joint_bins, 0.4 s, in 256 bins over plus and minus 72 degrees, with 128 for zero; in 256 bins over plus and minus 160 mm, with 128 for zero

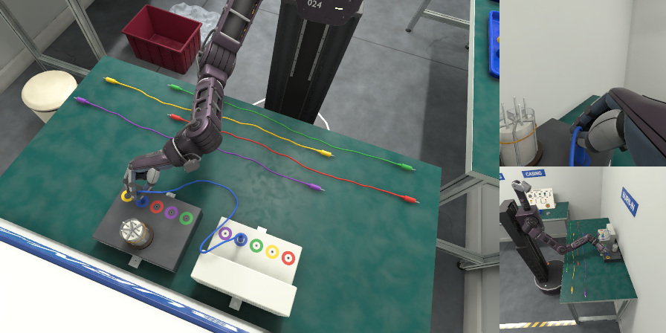R joints 40 18 -21 72 -34 -72 112, 676 -321 96, 72 -17 -67, 5 -95 29, 0, tips 13 34 105, 20 41 105, 5 45 106, -9 35 49, -18 34 44. Torso joints 639. Base. Camera 848 -58 713, -44 -5 -90, -23 97 6

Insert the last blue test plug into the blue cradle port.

127 128 128 129 128 128 128 55 128 117 129 129 138 129 128 137 129 128 126 131 128 127 132 128 128 128 128
